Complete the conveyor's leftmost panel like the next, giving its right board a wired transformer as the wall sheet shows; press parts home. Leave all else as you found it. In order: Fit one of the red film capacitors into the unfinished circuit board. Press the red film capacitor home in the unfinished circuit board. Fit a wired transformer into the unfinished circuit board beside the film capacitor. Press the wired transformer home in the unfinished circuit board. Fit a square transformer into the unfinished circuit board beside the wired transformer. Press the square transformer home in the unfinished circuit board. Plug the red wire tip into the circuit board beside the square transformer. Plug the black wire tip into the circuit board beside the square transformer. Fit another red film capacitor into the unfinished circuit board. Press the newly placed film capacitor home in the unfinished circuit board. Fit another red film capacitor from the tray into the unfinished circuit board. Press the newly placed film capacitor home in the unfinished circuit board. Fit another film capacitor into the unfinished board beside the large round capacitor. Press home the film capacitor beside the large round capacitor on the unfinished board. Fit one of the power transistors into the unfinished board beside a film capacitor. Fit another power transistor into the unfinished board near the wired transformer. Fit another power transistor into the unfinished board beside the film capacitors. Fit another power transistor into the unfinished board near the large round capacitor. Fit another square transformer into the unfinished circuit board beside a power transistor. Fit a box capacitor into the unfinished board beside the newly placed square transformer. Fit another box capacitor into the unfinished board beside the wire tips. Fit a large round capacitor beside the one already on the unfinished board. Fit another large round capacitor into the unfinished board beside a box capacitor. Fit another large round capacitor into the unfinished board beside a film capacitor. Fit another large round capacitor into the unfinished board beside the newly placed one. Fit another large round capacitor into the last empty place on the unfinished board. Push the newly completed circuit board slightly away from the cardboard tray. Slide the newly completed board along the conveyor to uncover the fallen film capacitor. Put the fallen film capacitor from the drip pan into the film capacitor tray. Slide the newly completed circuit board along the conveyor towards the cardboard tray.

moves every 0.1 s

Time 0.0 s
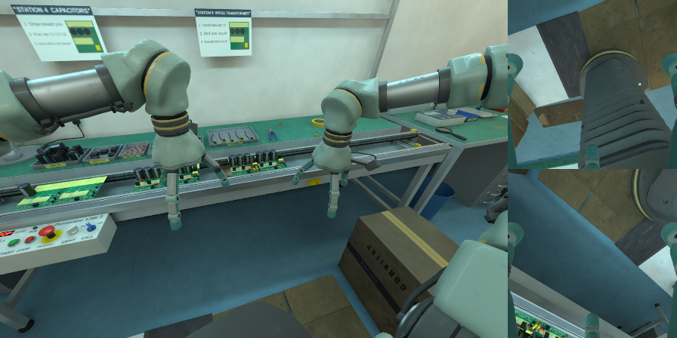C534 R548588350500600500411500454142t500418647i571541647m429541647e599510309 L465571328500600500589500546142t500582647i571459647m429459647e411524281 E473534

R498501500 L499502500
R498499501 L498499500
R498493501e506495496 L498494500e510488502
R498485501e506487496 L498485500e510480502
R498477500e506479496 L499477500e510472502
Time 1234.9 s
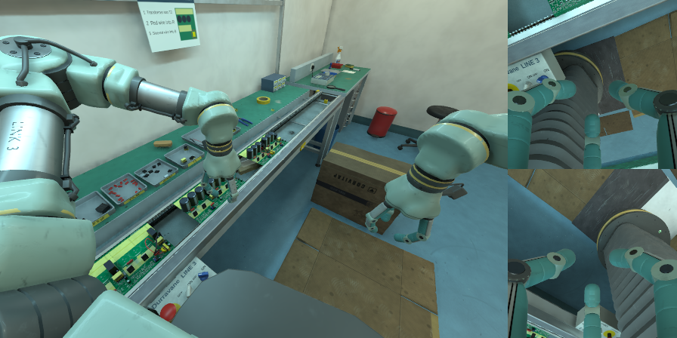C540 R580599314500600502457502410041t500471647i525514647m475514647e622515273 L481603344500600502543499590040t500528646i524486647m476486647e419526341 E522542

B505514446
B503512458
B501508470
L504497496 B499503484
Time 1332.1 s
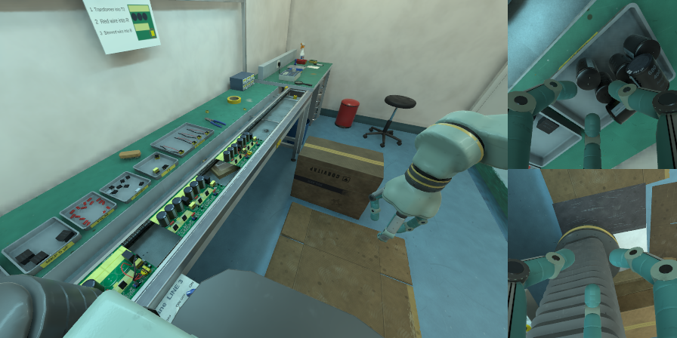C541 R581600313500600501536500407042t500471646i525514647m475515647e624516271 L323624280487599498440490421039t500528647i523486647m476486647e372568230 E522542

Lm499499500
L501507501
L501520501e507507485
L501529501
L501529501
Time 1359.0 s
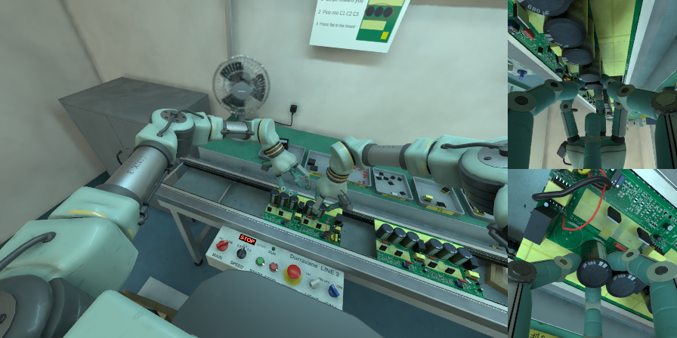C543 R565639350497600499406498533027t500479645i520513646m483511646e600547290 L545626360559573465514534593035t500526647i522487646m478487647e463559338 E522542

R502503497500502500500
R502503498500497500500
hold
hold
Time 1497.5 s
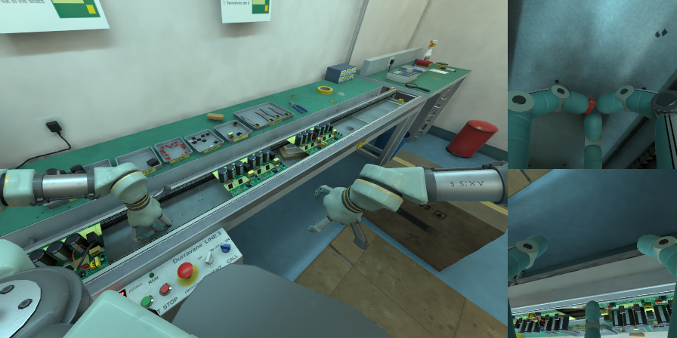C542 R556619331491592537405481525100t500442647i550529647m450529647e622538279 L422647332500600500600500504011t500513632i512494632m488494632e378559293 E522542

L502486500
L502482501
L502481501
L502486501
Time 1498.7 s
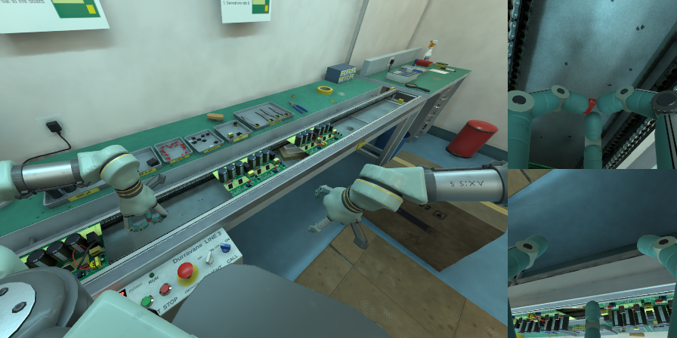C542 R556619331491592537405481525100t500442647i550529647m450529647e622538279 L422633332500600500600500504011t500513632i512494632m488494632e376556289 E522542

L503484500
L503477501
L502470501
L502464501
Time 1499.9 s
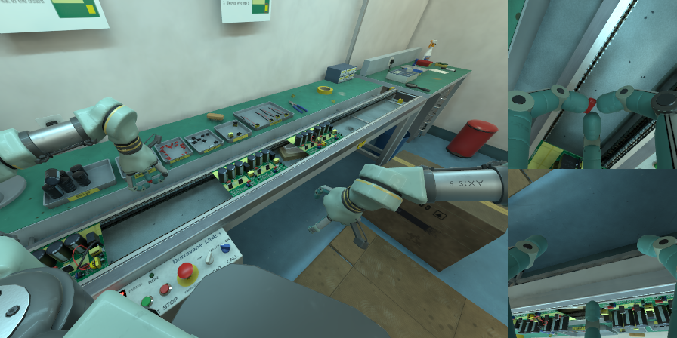C542 R556619331491592537405481525100t500442647i550529647m450529647e622538278 L420614357500600509598499519011t500513632i512494632m488493632e381556298 E522542

L498503551507492500500
Re485493511 L498503550507492500500e508499512
L498503551507491499500
L498503551506491499500
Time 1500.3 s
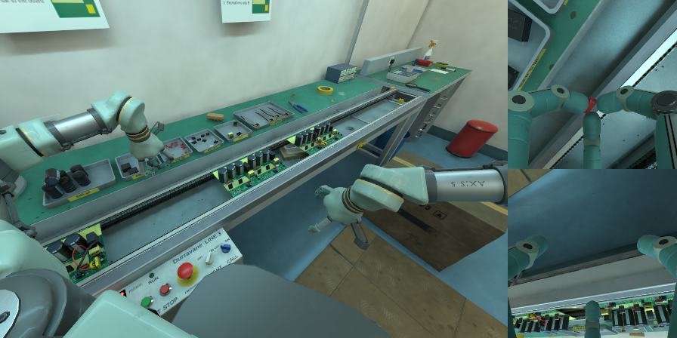C542 R556619331492592537405481525100t500442647i550529647m450529647e622538278 L419614376499599517595496530011t500513632i512494632m488493632e386556307 E522542

L498504551506491499500
L498504551506492499500
L498504552506492498500
L498504551506492498500i496501498m502502498
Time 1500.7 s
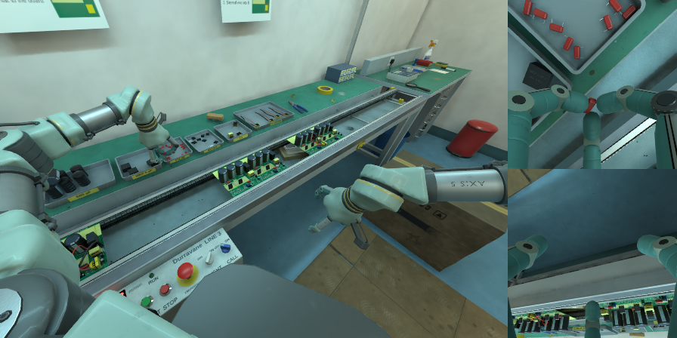C542 R556619331492592537405481525100t500442647i550529647m450529647e622538278 L417616395499597523592491539011t500513632i512494632m488493632e395557317 E522542

L498503551507491498500
L499503551507491499500
L499504549507492498500
L500509542505494499500
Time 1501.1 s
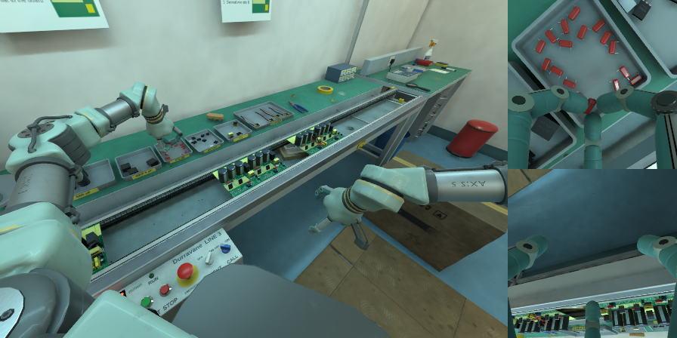C542 R556619330492592537405481525100t500442647i550529647m450529647e622538278 L416616412499595530587486547011t500513632i512493632m488494632e407559326 E522542

L499514533504495499500
L500520521
L500522512
L501524506
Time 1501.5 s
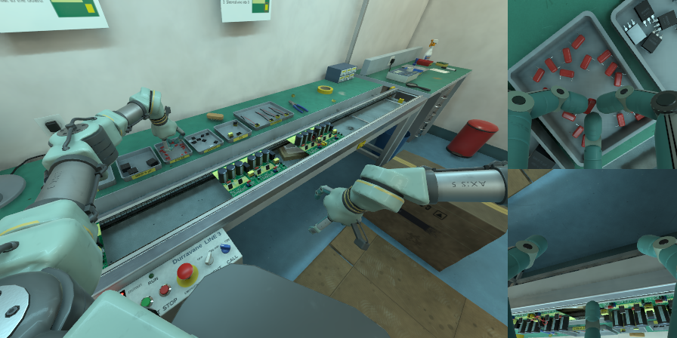C542 R556619330491592537405481525100t500442647i550529647m450529647e622538277 L415623422498594533585484551011t500513632i511493632m488494632e417562332 E522542

L502522504
L502515502
hold
Li497503498m504500499
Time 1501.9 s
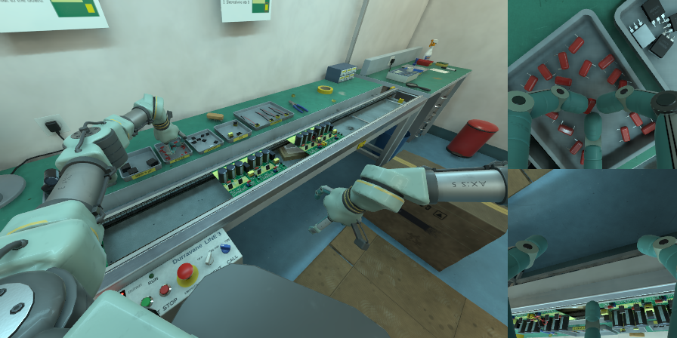C542 R556619330491592537405481525100t500442647i550529647m450529647e622538277 L415628423498594533585484551011t500513632i511493632m488494632e421565334 E522542

hold
L502501498
hold
hold
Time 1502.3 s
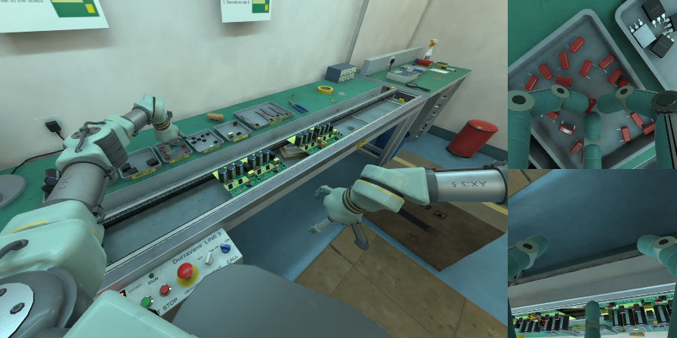C542 R556619330491592537405481525100t500442647i550529647m450529647e622538278 L415628423498594533585484551011t500513632i512494632m488493632e421565334 E522542

L503501498
L503503498
L502505498
L502505498
L503505498
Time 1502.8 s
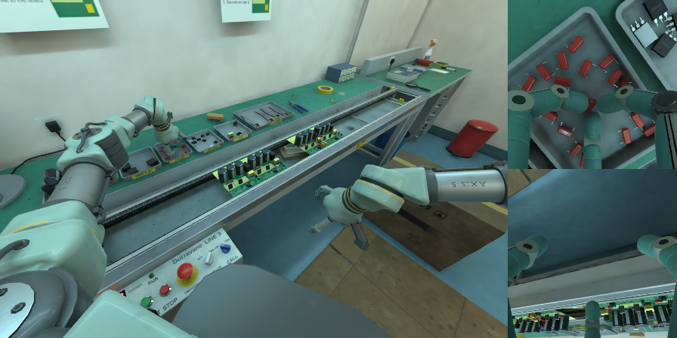C542 R556619330491592537405481525100t500442647i550529647m450529647e622538278 L415629423498594533585484551011t500513632i512494632m488493632e421566334 E522542

L503504498
L503504498
L502504498
L502504498
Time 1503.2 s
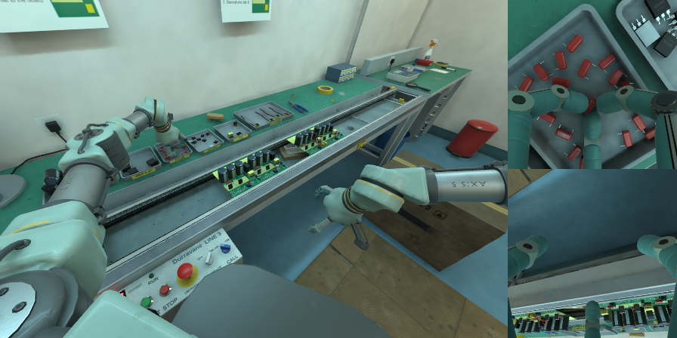C542 R556619330491592537405481525100t500442647i550529647m450529647e622538278 L415630423498594533585484551011t500513632i512494632m488493632e421566334 E522542

L502504498
L502500498
R501502501
hold
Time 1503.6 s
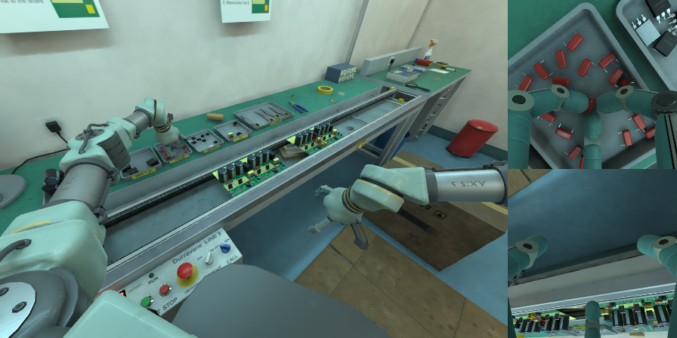C542 R556619331491592537405481525100t500442647i550529647m450529647e622538278 L415630423498594533585484551011t500513632i512494632m488493632e421566335 E522542

hold
hold
hold
Lt500499499i498501499m501501499
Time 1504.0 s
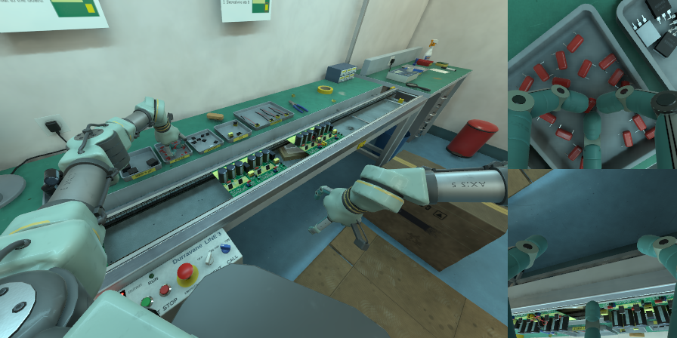C542 R556619330491592537405481525100t500442647i550529647m450529647e622538277 L415630423498594533585484551011t500513632i512494632m489493632e421566334 E522542

R502501501 Lt500501500i499500500m501500500
Lt500502500i501499500m499499500
Lt500503500i503499500m497498500
Lt500504500i504498500m496497500
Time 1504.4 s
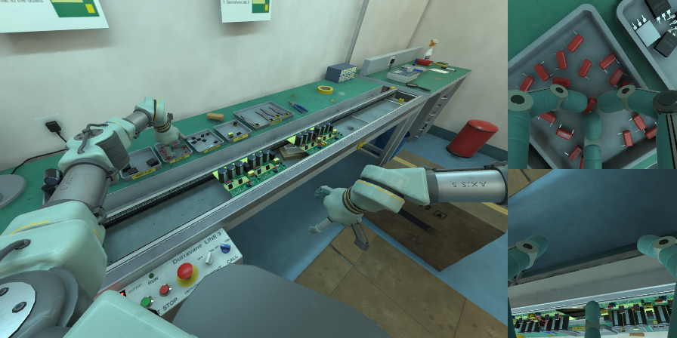C542 R556619330491592537405481525100t500442647i550529647m450529647e622538277 L415630423498594533585484551014t500515632i513493632m487493632e421566334 E522542

hold
Li502499500m497498500
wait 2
L503501498m498499501
L503499498
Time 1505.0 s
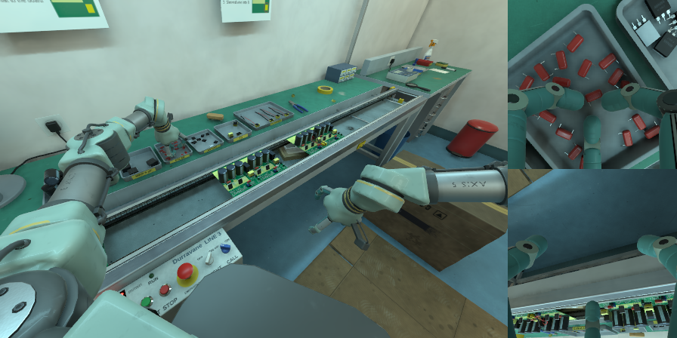C542 R556619330491592537405481525100t500442647i550529647m450529647e622538278 L415630423498594533585484551021t500518632i516492632m484491632e421566334 E522542

L503495498
L502488497
L503480495i500499500m501500500
L503472492m501500500
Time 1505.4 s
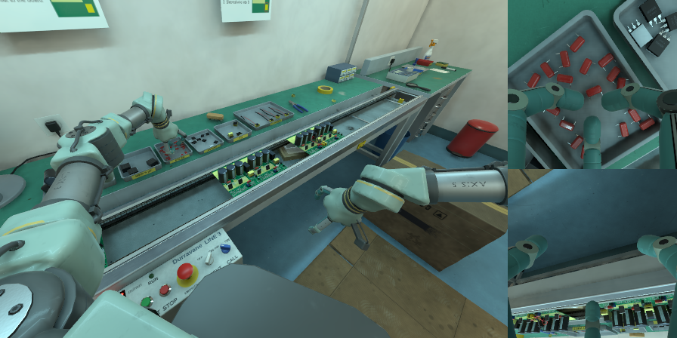C542 R556619330491592537405481525100t500442647i550529647m450529647e622538277 L415625422498594533585484551022t500519632i516491632m483490633e419564333 E522542

L505465490
L505470491t500500501
L505483495
L503496498
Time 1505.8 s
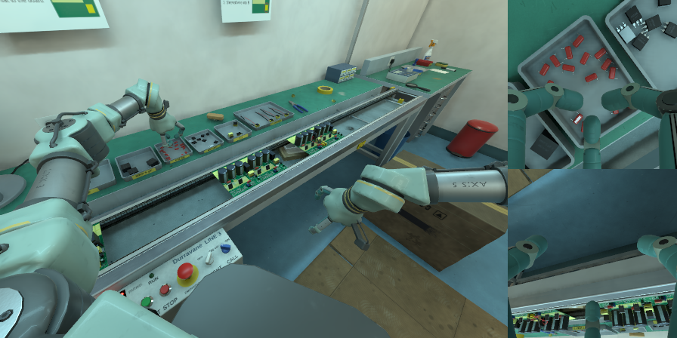C542 R556619330491592538405481524100t500442647i550529647m450529647e622538278 L416615420498594533585484550021t500519633i516491632m484490633e414559331 E522542

L502501500
hold
hold
E507499
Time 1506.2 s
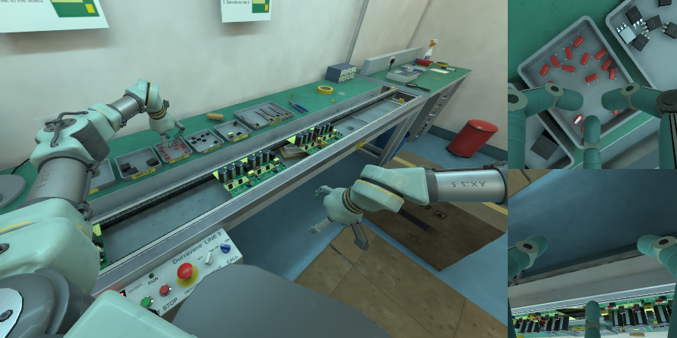C542 R556619330492592537405481525100t500442647i550529647m450529647e622538277 L416615420498594533585484551021t500519633i516491632m484490633e414559331 E522542

E528498
E560496
E595494
E623492
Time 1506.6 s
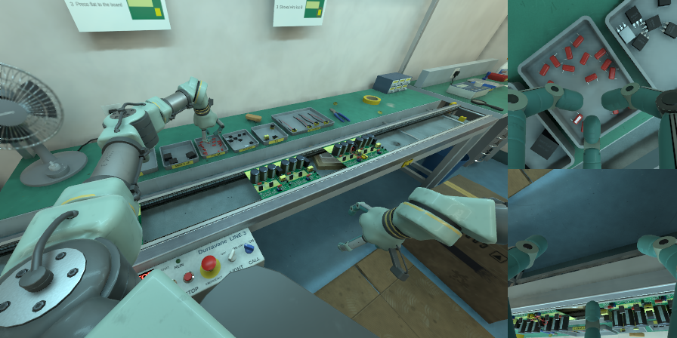C541 R581619312501592538414481548100t500442647i550529647m450529647e631538244 L468615435507594533595484527021t500519633i516491632m484490633e444559350 E537541

E641491
E646490
E637491
E615493
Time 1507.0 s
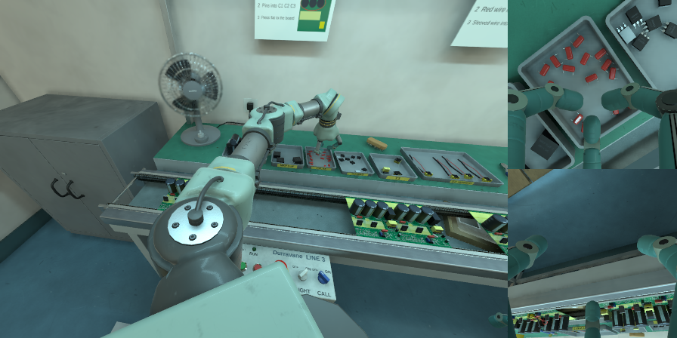C540 R615620253523592531456481588100t500442647i550529647m450529647e619539168 L592616418524594523594484469021t500519633i516491632m484490633e523560361 E571539

E582495
E547497
hold
hold
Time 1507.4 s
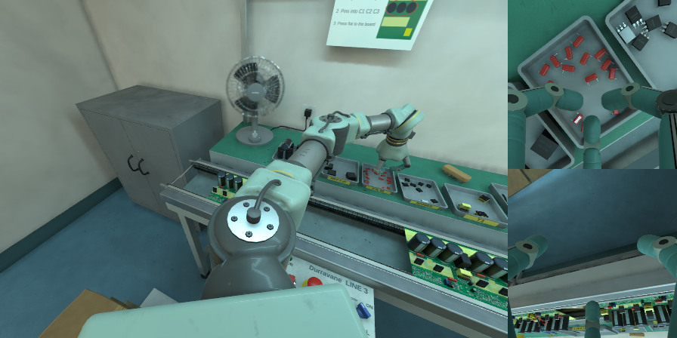C539 R618620227529592525476481595100t500442647i550529647m450529647e603539144 L631616393528594517585484449021t500519633i516491632m484490633e552560353 E584538

hold
hold
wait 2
L484496493498493500500
L467490487497485500500
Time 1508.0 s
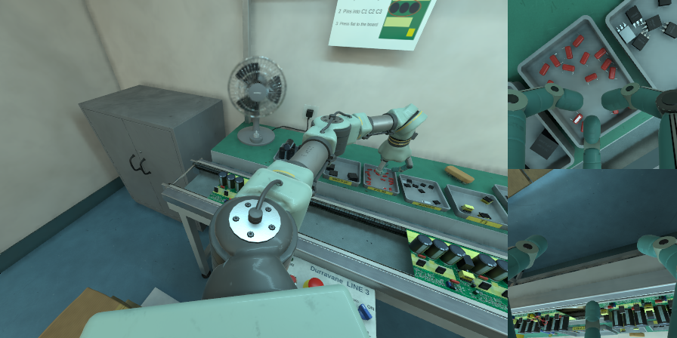C539 R618620227529592525477481595100t500442647i550529647m450529647e603539144 L631616393528594517585484449021t500519633i516491632m484490633e551560353 E584538

L454486484496479500500
L454486482495479500500
L455487482495479500500
L459488483496480500500
